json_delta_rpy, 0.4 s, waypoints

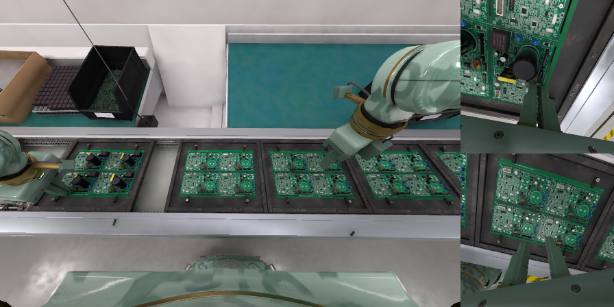R 399 -243 174, 0 0 -100, 47 -88 0, 25. L 360 482 70, 1 20 -98, -100 1 -1, 4. Base. Head 0 57. Camera 211 0 497, 54 0 -84, 0 -100 0

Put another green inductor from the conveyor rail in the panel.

{"right": {"position": {"x": -0.2, "y": -0.2, "z": -0.1}, "rotation": {"roll": 0.1, "pitch": 0.0, "yaw": 0.1}}, "left": {"position": {"x": 2.0, "y": 0.0, "z": 0.0}, "rotation": {"roll": -0.5, "pitch": 0.5, "yaw": 0.0}, "grip": 0.00}, "base": {"forward": 0.0, "left": 0.1, "turn_left": 0.0}}
